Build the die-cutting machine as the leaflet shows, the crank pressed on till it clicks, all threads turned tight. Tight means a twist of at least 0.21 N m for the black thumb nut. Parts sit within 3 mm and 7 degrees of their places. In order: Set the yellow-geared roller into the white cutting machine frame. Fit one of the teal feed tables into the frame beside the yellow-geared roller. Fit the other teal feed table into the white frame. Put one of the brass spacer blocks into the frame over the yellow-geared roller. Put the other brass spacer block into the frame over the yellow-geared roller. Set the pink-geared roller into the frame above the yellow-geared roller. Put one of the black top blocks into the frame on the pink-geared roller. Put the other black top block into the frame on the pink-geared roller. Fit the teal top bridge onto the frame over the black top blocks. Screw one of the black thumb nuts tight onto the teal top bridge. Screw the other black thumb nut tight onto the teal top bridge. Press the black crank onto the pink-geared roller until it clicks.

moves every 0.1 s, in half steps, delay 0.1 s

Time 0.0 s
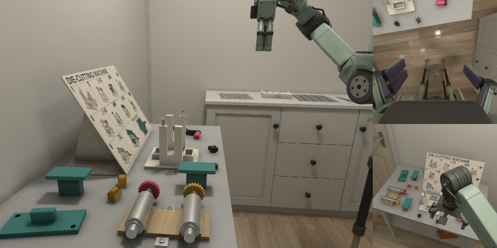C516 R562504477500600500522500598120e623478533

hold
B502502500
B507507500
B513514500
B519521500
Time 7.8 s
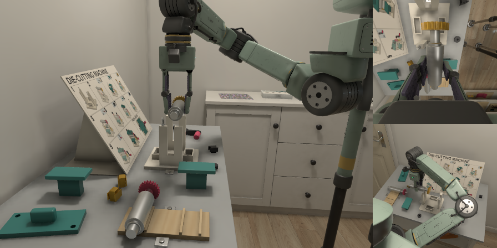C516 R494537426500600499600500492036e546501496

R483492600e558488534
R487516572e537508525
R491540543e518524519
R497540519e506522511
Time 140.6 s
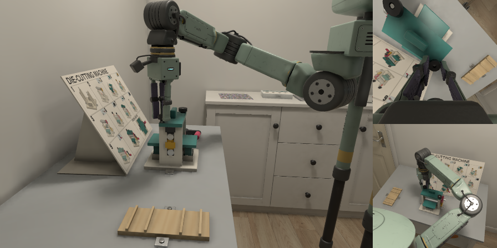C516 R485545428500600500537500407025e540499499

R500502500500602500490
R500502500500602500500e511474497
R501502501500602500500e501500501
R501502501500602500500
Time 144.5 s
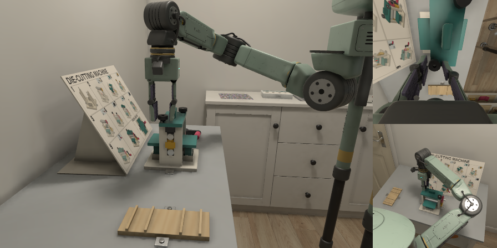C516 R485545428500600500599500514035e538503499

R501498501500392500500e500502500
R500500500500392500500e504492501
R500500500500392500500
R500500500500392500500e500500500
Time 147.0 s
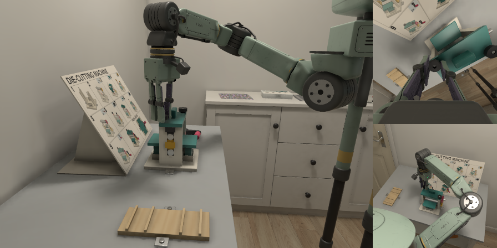C516 R485545429500600500578500563025e542494498

R500500497500602500500
R500500497500604500500e497504500
R500500497500602500500e499506501
R500500497500600500500e503496500
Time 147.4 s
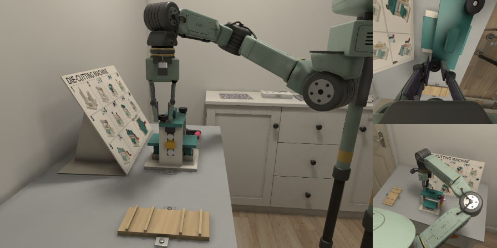C516 R485546429500600501599500489025e541495498

R500500500499600501500e500502503
R500500500499602501500
R500500500500602500500e499504501
R500500500500604500500
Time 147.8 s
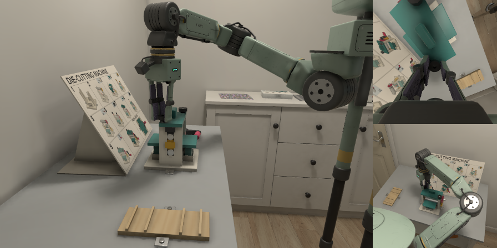C516 R485546428500600500564500423025e541495498

R500500500500602500500e500502500
R500500500500600500500e497506500
R500500500500602500500e500496497
R500500500500604500500e500500500
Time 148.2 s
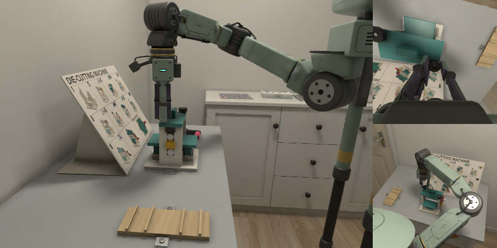C516 R485546428500600500492500400025e542494498

R500500500500604500500e503496500
R501500501500604500500e499504501
R501500501500602500500e500502503
R501500501500600500500e497508503
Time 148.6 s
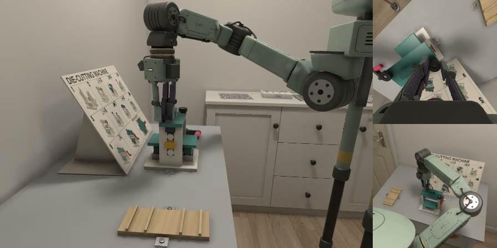C516 R485546428500600500423500436025e542495498

R503500500500600500500e501502501
R503500500499604499500
R503500500499602499500
R503500500500594500500
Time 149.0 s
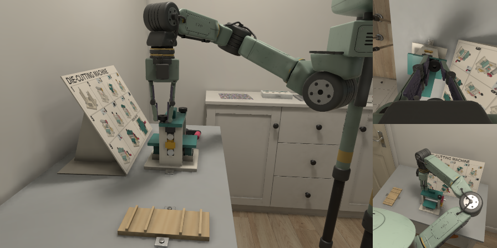C516 R485546428500600500400500509025e543491497

R503500500500558500500
hold
hold
hold
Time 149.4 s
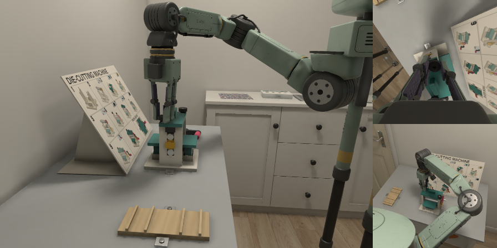C516 R485546429500600500410500543025e544488497

R500500500500500500500
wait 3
R501500499500496500510e496510502
R503500500500488500509e489526506
R503500500500454500500e482542511
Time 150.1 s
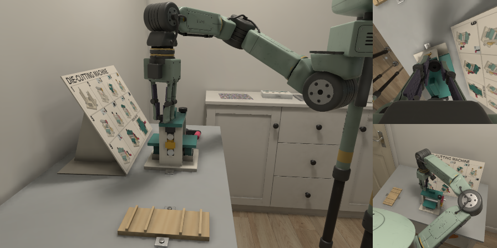C516 R485546428500600500409500541028e543491497

R500500500500416500500
R499500499500396500500
R500500500500396500500
R500500500500392500500
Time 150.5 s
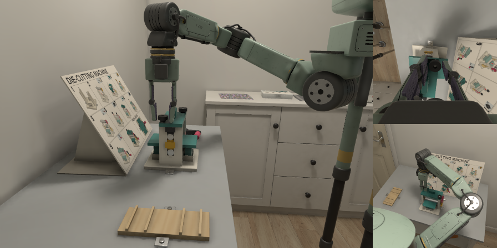C516 R485546428500600500402500479034e540499499

R500500500500394500500
R500500500501392501500
R500502500501390501500e493516499
R500500500500394500500e496510499
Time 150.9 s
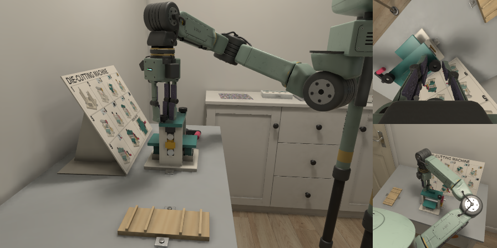C516 R485546428500600500448500414034e538504499

R500500500500392500500e503488497
R500500500500394500500
R501500499500392500500e497506500
R500500500500390500500e501494499
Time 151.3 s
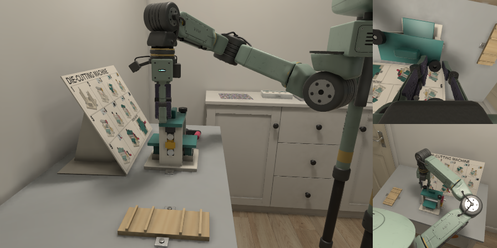C516 R485546428500600500527500404034e538504499

R500500500500392500500
R500498500500392500500e500500500
R500500500500392500500e503494500
R500500500500392500500e500500500
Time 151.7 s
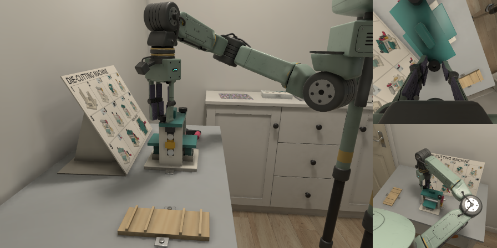C516 R485546428500600500593500464034e538503499

R500500500500390500500e503494500
R500500500500390500500
R500500500500392500500e500500500
R500500500500392500500e501496501
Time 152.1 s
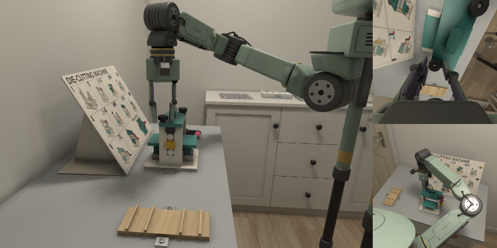C516 R485546428500600500594500535034e538504499

R500500500500394500500
R500500500500392500500e501498501
R500502500500392500500e503494500
R500500500500390500500e499502499
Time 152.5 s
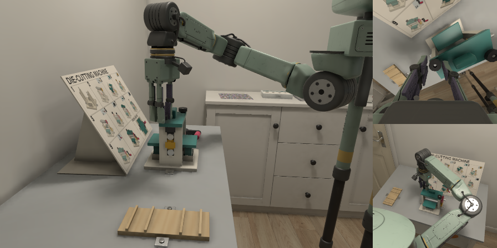C516 R485546428500600500539500592034e538503499

R500500500500392500500e501500501
R500500500500392500500
R500500500500402500500e494516500
R500500500500440500500
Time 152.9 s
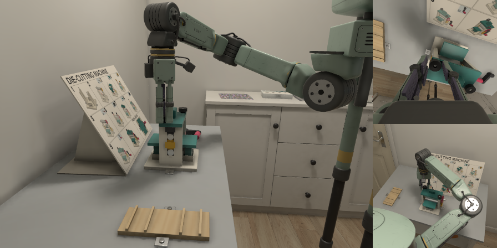C516 R485546428500600500452500588034e537506499

R500500500500478500500
hold
hold
R499500501500502500483
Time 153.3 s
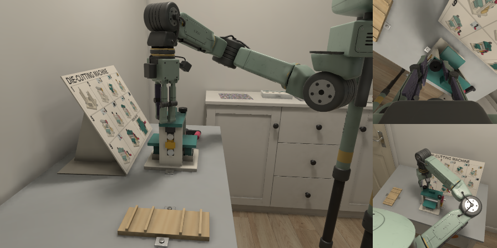C516 R485546428500600500443500582034e537506499

R499500501500510500500
R500500500500546500500
R500500500500584500500
R501500499500600500500
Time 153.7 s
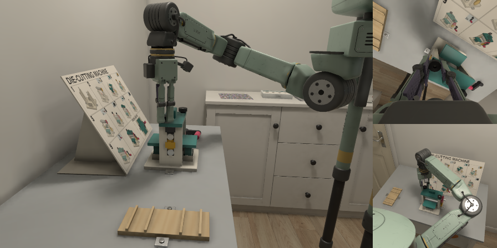C516 R485546429500600500474500597025e538504499

R501500499500604500500
R501500499500606500500
R501500499500606500500
R501500499500604500500
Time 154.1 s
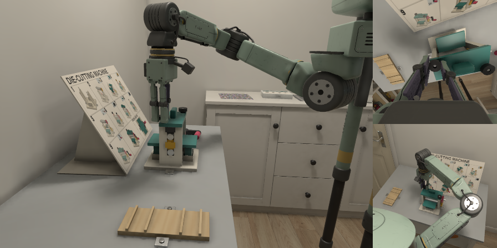C516 R485546429500600500552500585025e541497498

R501500499500606500500e504490498
R501500499500608500500
R501500499500606500500e497504500
R501500499500606500500
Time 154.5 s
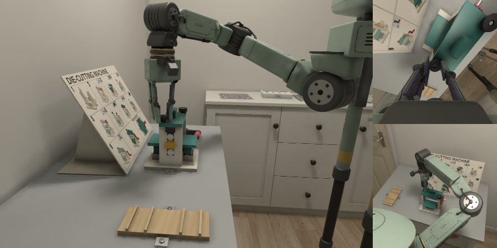C516 R485546429500600500599500511025e542495498

R501500499500604500500e496508502
R501500499500606500500
R501500499499606499500e500502500
R501500499500606500500e499506501
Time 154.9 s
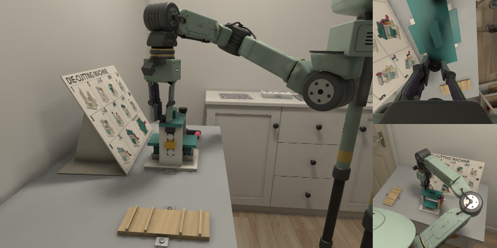C516 R485546429500600500576500435025e542495498

R501500499500606500500e500500500
R501500499500604500500e500504503
R501500499500604500500
R501500499500608500500e501500501
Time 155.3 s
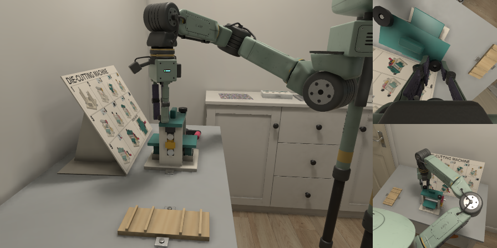C516 R485546429500600500517500401025e542494498

R501500499500608500500e500504503
R501500499500608500500e496510502
R501500499500606500500e500504503
R501500499500606500500e500500500
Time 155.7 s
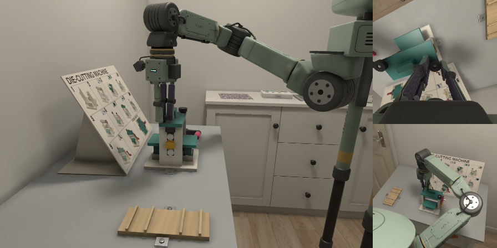C516 R485546429500600500440500420025e541495498

R501500499500606500500e501500501
R501500499500606500500e504496501
R501500499500608500500e500504503
R501500499500606500500
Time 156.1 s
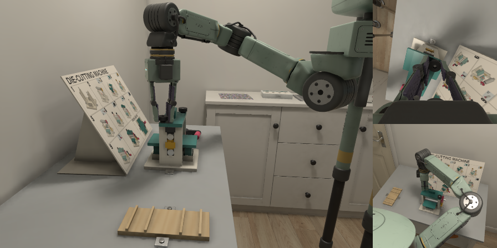C516 R485546429500600500401500488025e541495498

R501500499500600500500
R501500499500562500500
R501500499500522500500
hold
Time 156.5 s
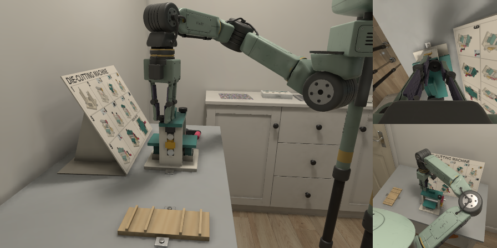C516 R485546429500600500407500536025e543491497

hold
R501500499500496500510
R501500499500488500509
R500500500500452500500e492524506
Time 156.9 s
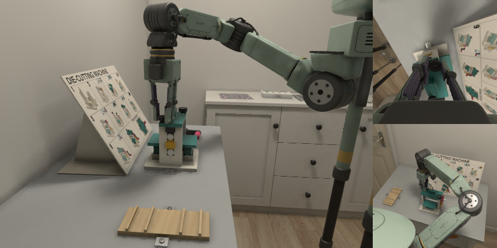C516 R485546428500600500406500533033e543491497

R499500501500416500500
R500500500500396500500
R500500500500392500500
R500500500500392500500
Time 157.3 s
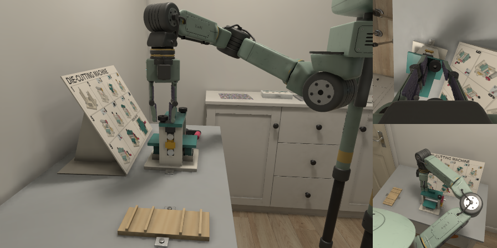C516 R485546428500600500412500453034e540498499

R500500500500392500500
R500500500500392500500
R500500500500390500500e496512502
R500500500500394500500
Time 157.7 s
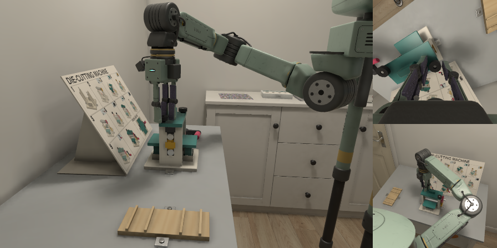C516 R485546428500600500465500406034e538504499

R500500500500392500500e497506500
R500502500500394500500e503492500
R500500500500392500500
R500498500500394500500e500500500
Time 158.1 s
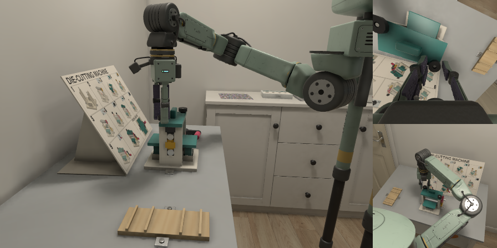C516 R485546428500600500544500410034e538504499

R500500500500392500500e501494499
R500500500500392500500
R500500500500390500500e501498501
R500502500500392500500
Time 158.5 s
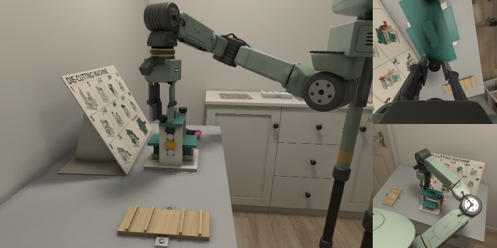C516 R485546428500600500596500472034e538504499

R500500500500394500500e503494500
R500500500500394500500e506492503
R500500500500392500500
R500500500500392500500e500498500
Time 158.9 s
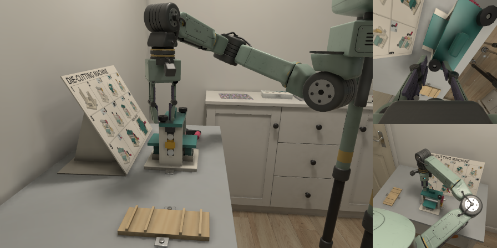C516 R485546428500600500580500560034e538505499

R500500500500394500500e503494500
R500498500500394500500e499502499
R500500500500390500500e501496499
R500500500500392500500
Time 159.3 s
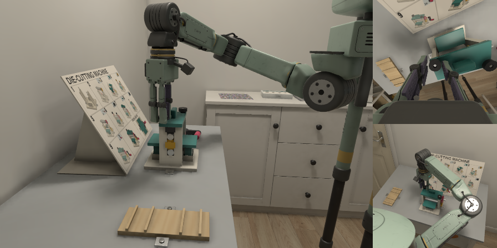C516 R485546428500600500522500598034e538504499

R500500500500392500500e494514500
R500500500500394500500e501492499
R500502500500400500500
R500500500500436500500
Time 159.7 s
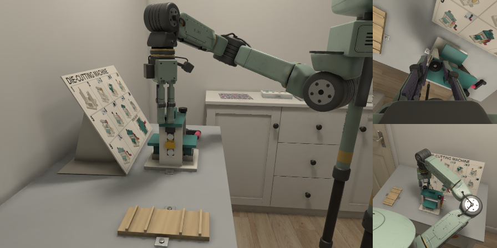C516 R485546428500600500444500583034e538505499

hold
R500500500
R500500500500500500500
R500500500
R500500500500500500483
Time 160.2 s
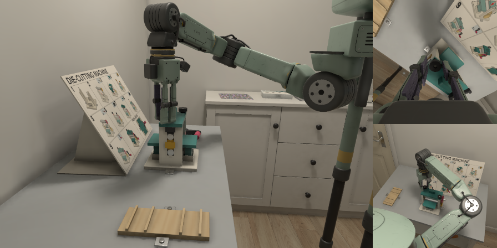C516 R485546428500600500437500578034e537506499

R500500500500502500500
R500500500500512500500
R501500499500544500500
R501500499500578500500
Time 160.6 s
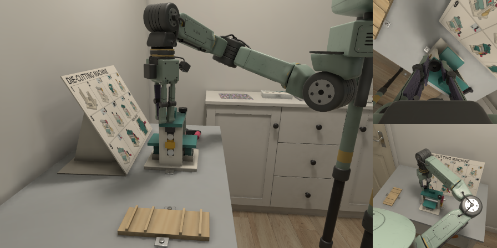C516 R485546429500600500449500586026e538504499

R501500499500596500500
R501500499500602500500e514462496
R501500499500606500500
R501500499500602500500
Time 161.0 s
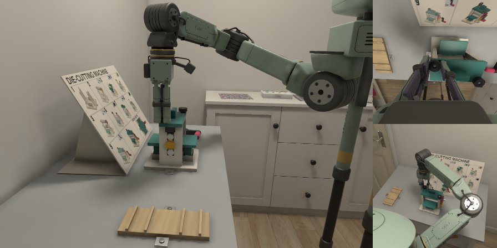C516 R485546429500600500522500597025e541497499

R501500499500602500500e505484497
R501500499500604500500e501496499
R500498497500602500500e501496499
R500498497500604500500e497504500
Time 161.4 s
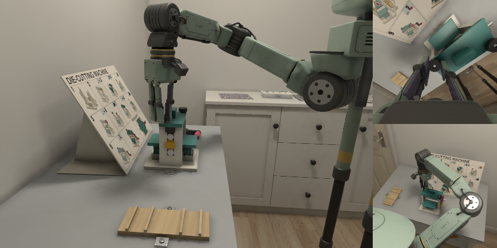C516 R485546429500600501584500554025e542495498

R501498499500604500500e497502500
R501498499500600500500e497506500
R500498500500602500500
R500498500500604500500e503496500
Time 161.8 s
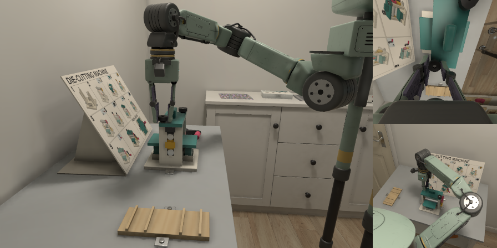C516 R485546428500600501598500479025e542495498

R500498500500604500500e499502501
R500498500499602501500e497508503
R500498500499602501490e499504501
R500498500500602500500e503496500
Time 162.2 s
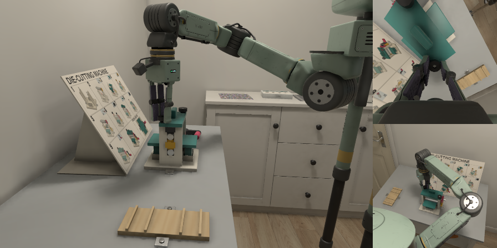C516 R485546428500600500546500411025e541496498

R500498500500602500500e500502500
R500498500500602500500
R503498500500600500500e499504501
R503498500500604500500
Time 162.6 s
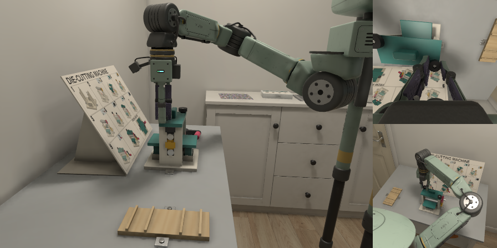C516 R485546428500600500471500404025e541496498

R503498500499604499500e500500500
R503498500499604499500e499506501
R503498500500602500500e500500500
R503498500500604500500e500504503
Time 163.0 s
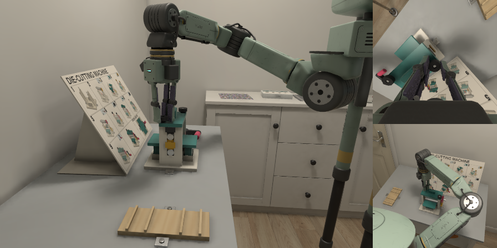C516 R485546428500600500417500445025e541495498

R503498500500602500500
R503498500499600499500
R503498500499604499500e514468494
R503498500500596500500e501496499
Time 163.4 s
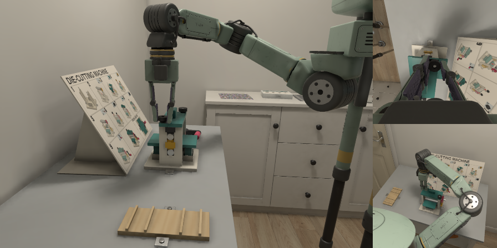C516 R485546429500600500402500520025e543491497

R501498499500558500500
Re496508502
hold
R501498499500500500500
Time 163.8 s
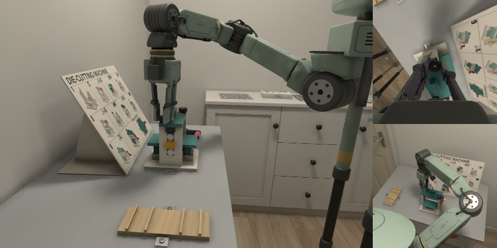C516 R485546429500600500410500544025e543493498

hold
R503498497500500500510
R503498497500496500509
R501496499500488500500
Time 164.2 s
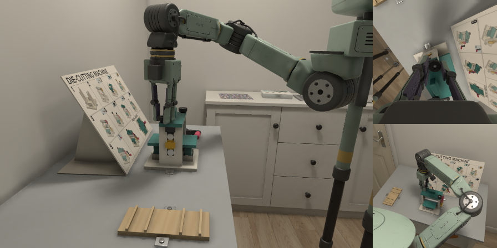C516 R485546428500600500410500543034e542493498

R499500501500454500500
R499500501500416500500
R500500500500396500500
R500500500500396500500e485540505
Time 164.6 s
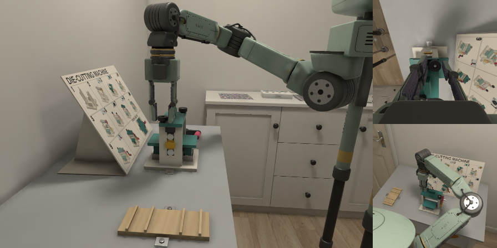C516 R485546428500600500400500491034e541497499

R500500500500392500500
R500502500500390500500
R500502500500392500500e496508499
R500500500501392501500e500500500
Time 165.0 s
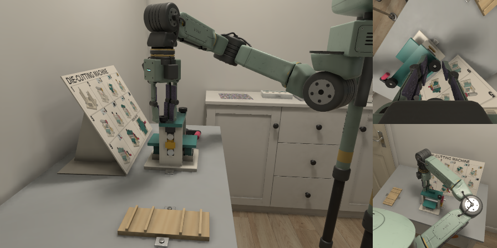C516 R485546428500600500447500415034e538504499

R500498500501390501500
R500500500500392500500e501494499
R500502500500392500500
R501500501500390500500e497506500
